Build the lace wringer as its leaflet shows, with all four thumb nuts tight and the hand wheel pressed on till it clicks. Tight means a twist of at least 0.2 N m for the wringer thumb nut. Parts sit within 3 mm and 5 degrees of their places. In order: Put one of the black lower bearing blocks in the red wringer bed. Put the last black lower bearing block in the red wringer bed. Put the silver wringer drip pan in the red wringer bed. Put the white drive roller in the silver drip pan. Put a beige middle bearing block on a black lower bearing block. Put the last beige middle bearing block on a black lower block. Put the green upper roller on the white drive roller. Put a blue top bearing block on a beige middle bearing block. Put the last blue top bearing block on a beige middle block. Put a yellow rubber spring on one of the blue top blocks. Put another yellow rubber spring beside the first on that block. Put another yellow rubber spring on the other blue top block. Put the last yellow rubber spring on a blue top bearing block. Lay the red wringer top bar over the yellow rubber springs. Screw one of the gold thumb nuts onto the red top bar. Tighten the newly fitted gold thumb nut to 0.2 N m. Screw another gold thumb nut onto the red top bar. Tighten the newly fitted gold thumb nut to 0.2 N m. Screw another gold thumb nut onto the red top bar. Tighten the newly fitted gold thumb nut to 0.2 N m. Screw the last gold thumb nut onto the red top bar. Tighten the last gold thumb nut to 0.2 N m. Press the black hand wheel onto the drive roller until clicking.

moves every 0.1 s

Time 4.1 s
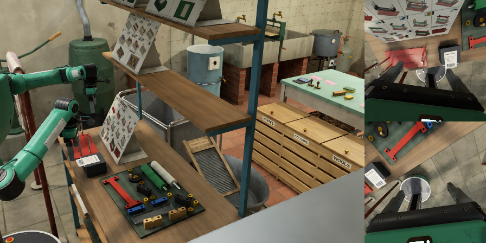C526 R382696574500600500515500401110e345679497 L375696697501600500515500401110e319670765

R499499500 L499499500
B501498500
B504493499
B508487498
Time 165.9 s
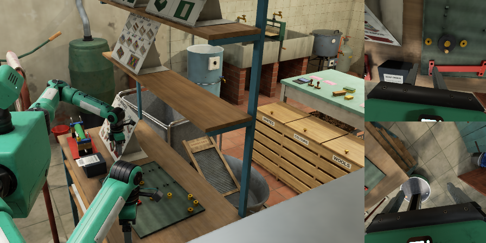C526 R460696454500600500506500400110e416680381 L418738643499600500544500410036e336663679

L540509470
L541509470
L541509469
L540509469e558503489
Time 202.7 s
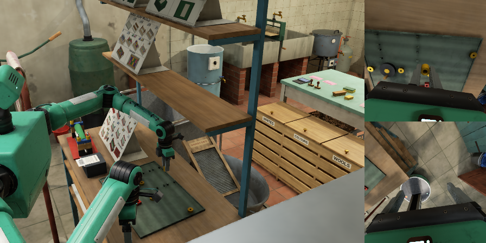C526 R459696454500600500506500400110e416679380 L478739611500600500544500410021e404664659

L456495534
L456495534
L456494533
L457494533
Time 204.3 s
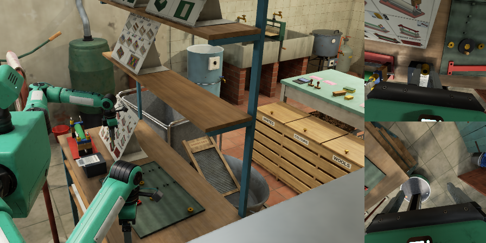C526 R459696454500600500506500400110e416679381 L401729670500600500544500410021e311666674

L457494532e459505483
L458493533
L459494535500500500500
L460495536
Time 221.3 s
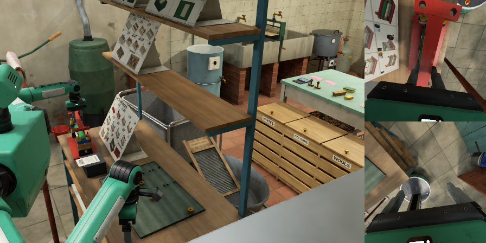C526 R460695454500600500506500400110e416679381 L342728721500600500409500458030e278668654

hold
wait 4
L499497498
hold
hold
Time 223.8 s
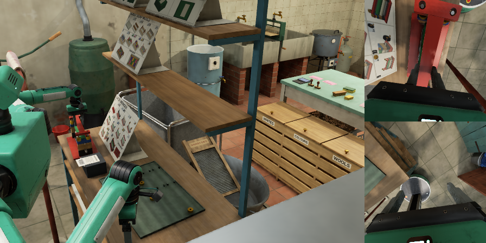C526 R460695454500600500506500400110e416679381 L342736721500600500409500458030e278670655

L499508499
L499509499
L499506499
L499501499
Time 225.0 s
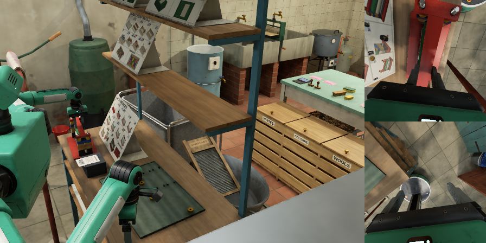C526 R459695454500600500506500400110e416679381 L342739721499600500409499458031e279671655

hold
hold
L499498499
L499489499
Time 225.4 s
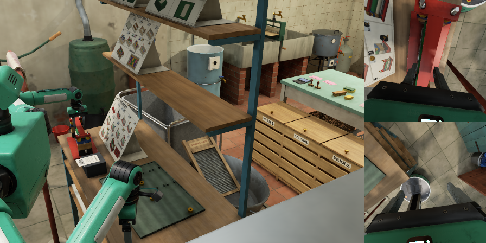C526 R459696454500600500506500400110e416679381 L342739721499600500409499458042e279671655

L500477498500499499500
L508469491500491499500
L518468482500480500500
L529479474500470501500e503498503
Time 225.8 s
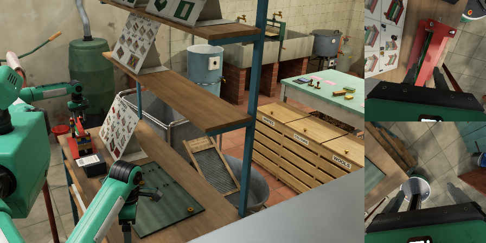C526 R459695454500600500506500400110e416679381 L348726716500600500420500440042e278667655

L536494468500463500500e509504507
L539501466500460500500e510504508
L538502466500460500500e514500511
L537502466500459500500e516503512
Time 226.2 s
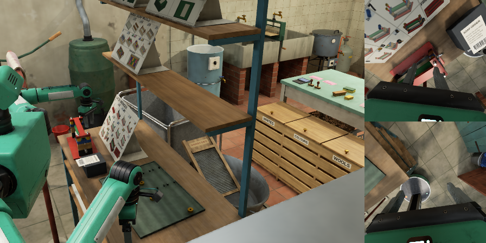C526 R459696454500600500506500400110e416680381 L365727702500600500469500405042e282668658

L538501466500459500500e520503514
L538504466500459500500e522502515
L538507466500459500500e525502516
L538509466500459499500e527502516
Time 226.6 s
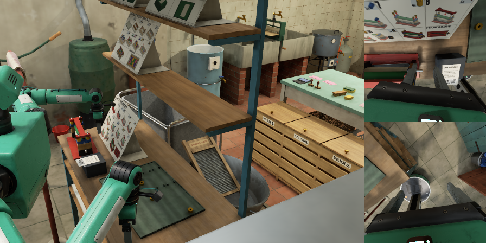C526 R460696454500600500506500400110e416679381 L383730687499600501531501405042e292669665

L538512466500459499500e532500517
L538515466500460500500e536499518
L537517466500460500500e538499517
L536520466500460499500
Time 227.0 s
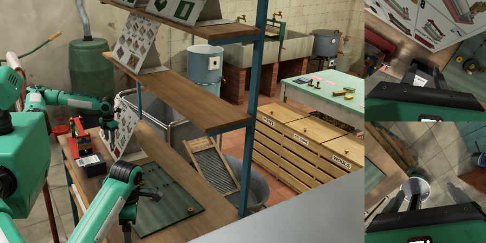C526 R460695454500600500506500400110e416680381 L401737672499600501580501440042e307669672

L536522467500460499500
L536523468500461500500
L536523468500461500500
L535523469500462499500
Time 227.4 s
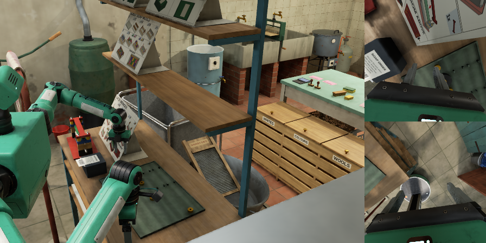C526 R460696454500600500506500400110e416679381 L417748658499600500600501496042e328666678

L533521470500464499500
L526516476500472499500
L518511483500480499500
L509505490500488499500
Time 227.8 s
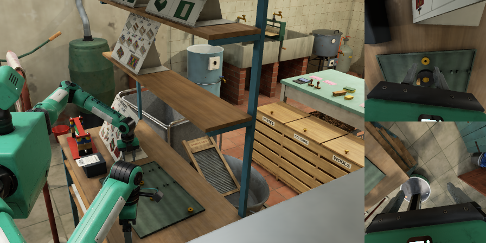C526 R460696454500600500506500400110e416679381 L428755649500600500594500534042e347665679

hold
L499499500
hold
hold
hold
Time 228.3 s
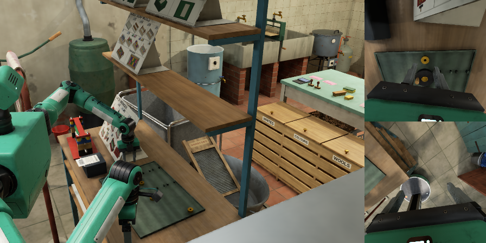C526 R459695454500600500506500400110e416679381 L429755649500600500594500535042e348665679

L499501500500497500500
L498503500500493500500
L498504500501490500500
L499506500501488500500
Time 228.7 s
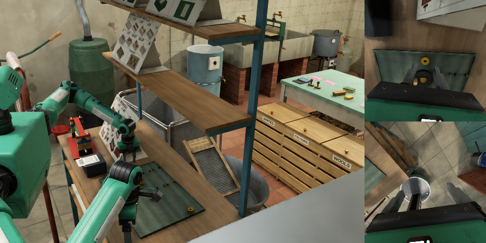C526 R459696454500600500506500400110e416679381 L428757649500600500590500544042e348665679

L499513500500490500500
L499519499500493500500
L498522499
L498521500e514501500
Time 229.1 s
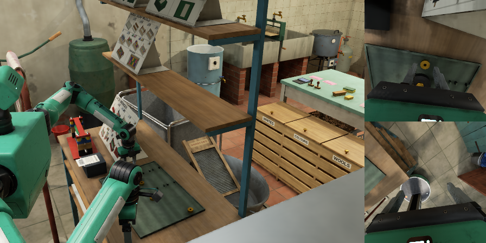C526 R460696454500600500506500400110e416679381 L428765649500600500584500554042e352666679

L499515499500500500500e512499499
L500508499
L498504500
L499501499
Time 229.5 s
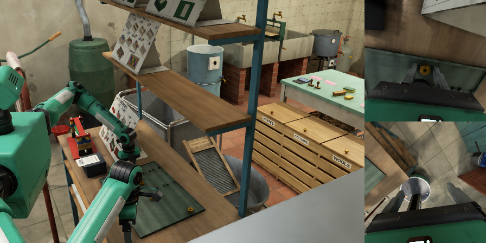C526 R460696454500600500506500400110e416679381 L428770650500600500584500554042e355666679

hold
hold
L499499500500500500460
L499499500500500500460
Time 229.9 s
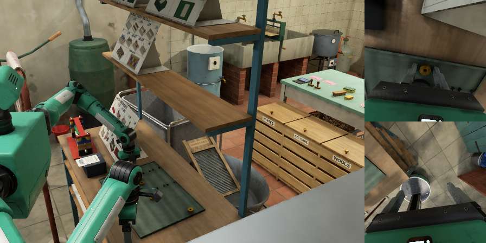C526 R460696454500600500506500400110e416679381 L428770649500600500584500554038e355666679

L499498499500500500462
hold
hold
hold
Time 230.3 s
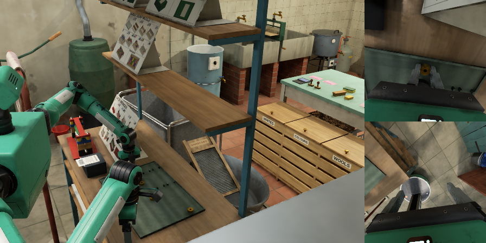C526 R460696454500600500506500400110e416679381 L428770649499600500584500554025e355666679

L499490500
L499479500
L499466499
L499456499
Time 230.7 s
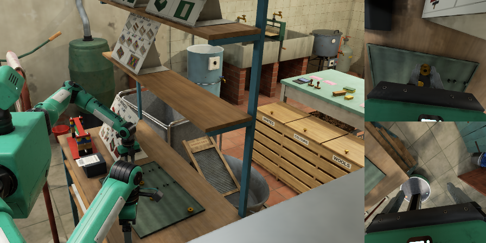C526 R460696454500600500506500400110e416679381 L428759649500600500584500554025e350666679

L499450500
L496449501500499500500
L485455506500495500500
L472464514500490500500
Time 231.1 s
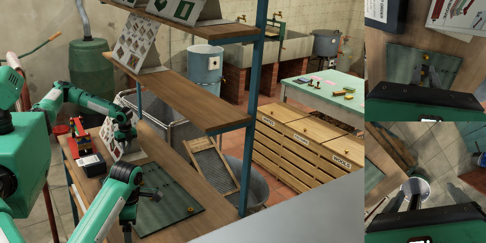C526 R460696454500600500506500400110e416679381 L424738652500600500581500558009e339665679

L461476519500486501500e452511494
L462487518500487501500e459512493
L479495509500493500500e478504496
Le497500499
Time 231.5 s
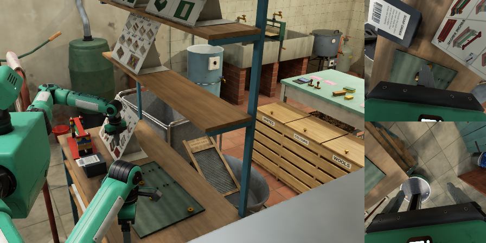C526 R459695454500600500506500400110e416679381 L412733657500600500572500569000e322668677

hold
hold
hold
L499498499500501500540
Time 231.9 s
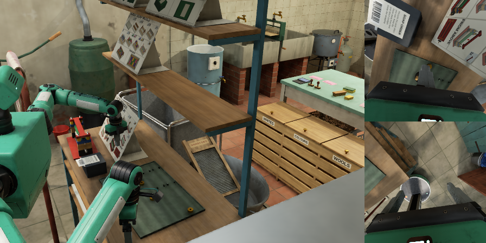C526 R460696454500600500506500400110e416679381 L412734657500600500572500569000e322669677

L507497496500504500500
L516499493500508500500
L524513491500513500500
L527528489500515500500
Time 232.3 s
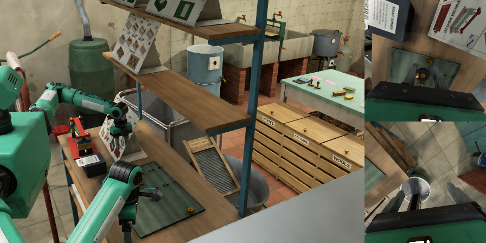C526 R460696454500600500506500400110e416679381 L421738654500600500582500558040e330667679

L523537490500513499500
L517539492500510499500
L511532494500507499500
L506522496500505499500
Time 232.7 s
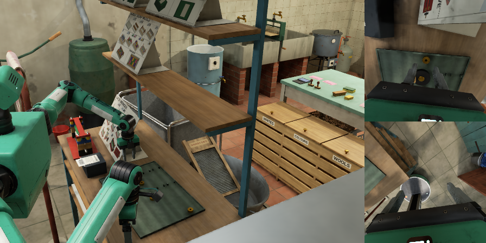C526 R460696454500600500506500400110e416679381 L428753652500600500589500545040e345665679

L502511498
hold
hold
hold
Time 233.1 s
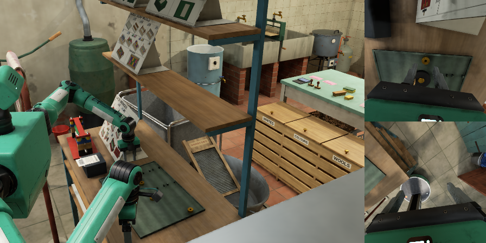C526 R459695454500600500506500400110e416679381 L429755651500600500590500544040e347665679

L500510500
L501522500
L500527499
L499525499
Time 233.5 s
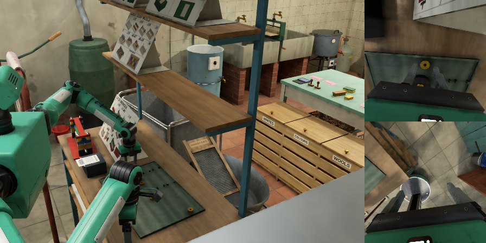C526 R460696454500600500506500400110e416679381 L429765651500600500590500544040e351666679

L498520500
L498513500
L499505499
hold
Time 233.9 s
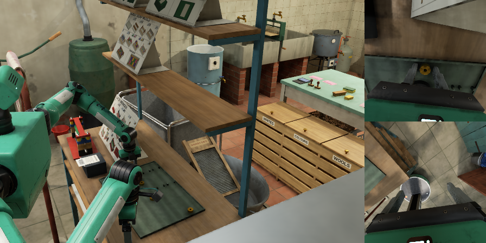C526 R459695454500600500506500400110e416679381 L429770651500600500590500544040e354667679

hold
L499499500500500500460
hold
hold
L499499499
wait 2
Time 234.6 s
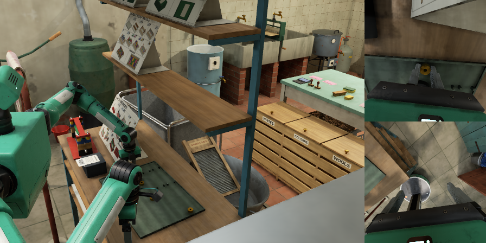C526 R460696454500600500506500400110e416679381 L429770652500600500590500544026e354667679

L499490499
L499479499
L499466499
L500455499
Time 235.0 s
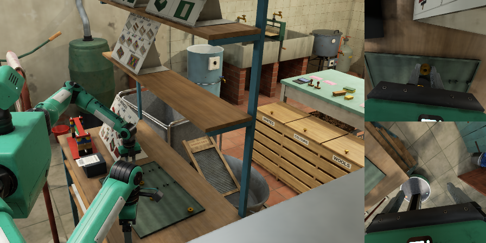C526 R460696454500600500506500400110e416679381 L429761651501600500590500544026e350666679

L499449500
L496449501501499500500
L484456506501494501500
Re501500502 L471464513500489501500e462507498
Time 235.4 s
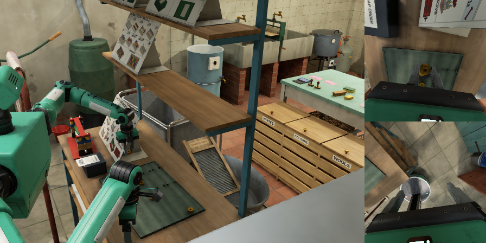C526 R460696454500600500506500400110e416679381 L426740653500600501588499548026e339665679

L461475518500485500500
L455484520500482500500
L452489521500482500500
L453489521500482500500
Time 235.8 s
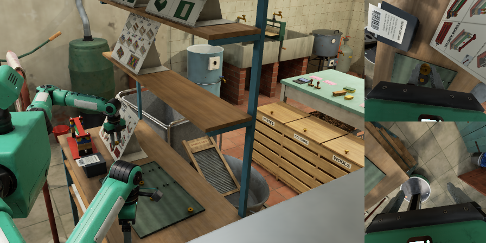C526 R459695454500600500506500400110e416679381 L410733660501600500575499566026e315670675

R500500499 L453489521500481501500e452510482
L453489521500481501500e455512479
L453491521500482501500e457510477
L453493522500482500500e459507475
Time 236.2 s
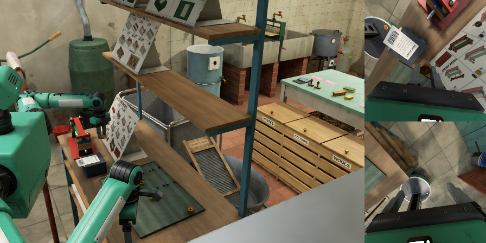C526 R460695454500600500506500400110e416679381 L387728671500600500551500586026e294675665

L452495522501482500500e460506473
L452497521501482501500e464505473
L453498521500481501500e467504473
L453500522500481500500e471503473
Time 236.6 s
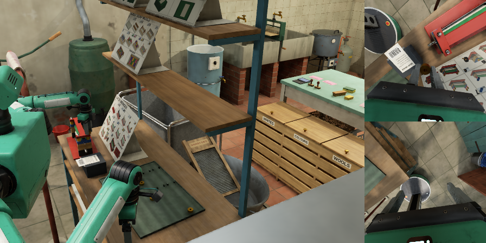C526 R460696454500600500506500400110e416680381 L365727681500600500524500597026e277678653

L454501521500483500500e474502474
L457501519500484500500e479501477
L468500514501487500500e487501484
L478500510501491501500e492501490
